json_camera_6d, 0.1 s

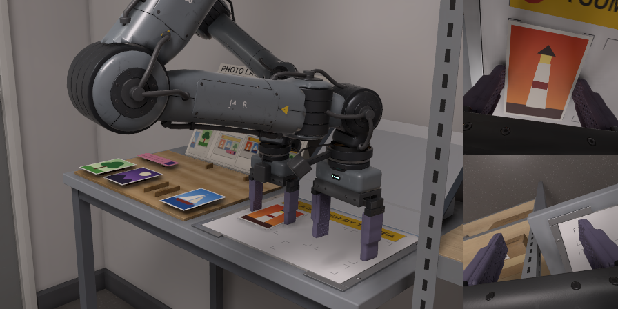R 176 133 917, 0 96 27, -57 -22 79, 94. L 89 124 1272, -1 96 27, 69 20 -70, 89. Base. Camera 478, 0 -96 -27
{"right": {"position": [0.176, 0.133, 0.917], "rotation": [-0.819, 0.152, -0.553, -0.573, -0.223, 0.788], "gripper": 0.094}, "left": {"position": [0.089, 0.124, 1.272], "rotation": [0.725, -0.180, 0.665, 0.689, 0.202, -0.696], "gripper": 0.089}, "base": [0.000, 0.000, 0.000]}

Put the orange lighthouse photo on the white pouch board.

{"right": {"position": [0.176, 0.133, 0.918], "rotation": [-0.819, 0.152, -0.553, -0.573, -0.223, 0.788], "gripper": 0.094}, "left": {"position": [0.089, 0.124, 1.272], "rotation": [0.724, -0.180, 0.666, 0.689, 0.201, -0.696], "gripper": 0.094}, "base": [0.000, 0.000, 0.000]}
